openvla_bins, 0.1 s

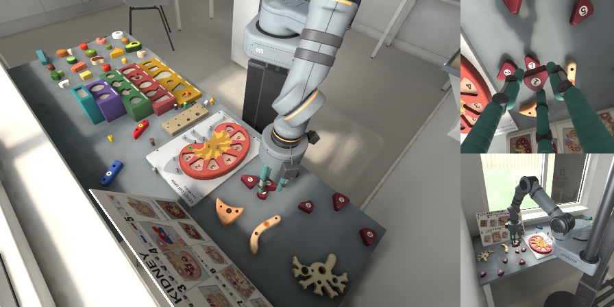R 111 84 658, -4 60 80, 92 33 -20, 44. Base. Camera 653, 4 -60 -80

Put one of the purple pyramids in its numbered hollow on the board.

111 121 132 128 118 115 74 128 128 128
